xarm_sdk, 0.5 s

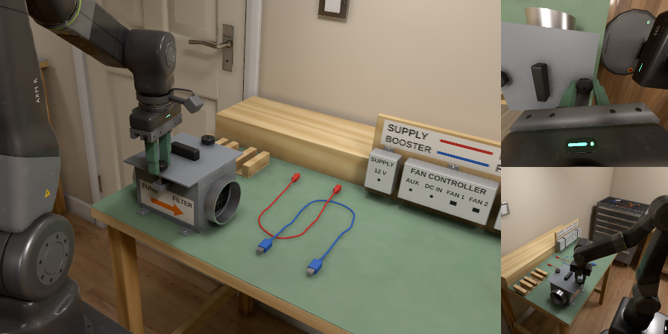R 403 61 142, 0 0 -100, -98 -20 0, 31. Base. Camera -202 -552 588, 74 48 -47, 56 -82 4
arm.set_servo_cartesian([403.0, 61.3, 142.4, -179.9, -0.2, -78.4])
arm.set_gripper_position(240)
base.move(0.0, 0.0, 0.0)

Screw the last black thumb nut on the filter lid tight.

arm.set_servo_cartesian([403.4, 61.1, 143.3, -180.1, 0.2, -89.8])
arm.set_gripper_position(318)
